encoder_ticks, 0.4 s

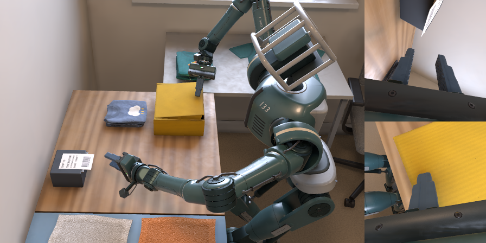R joints -8 140 -29 129 -158 -43 51, 322 -267 123, 19 72 -67, 97 -26 -1, 0. L joints 99 40 -126 92 -57 -20 79, 642 107 106, 76 -62 -21, 30 4 95, 36. Torso joints 260. Base. Camera 432 1168 1220, -3 -75 -66, -100 1 3
1953,3637,1719,3514,251,1564,2630,0,3172,2502,612,3096,1404,1820,2950,36,260,0,0,2048

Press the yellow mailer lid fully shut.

1954,3637,1719,3514,249,1564,2632,1,3042,2542,693,2974,1039,1735,3120,36,260,0,0,2048
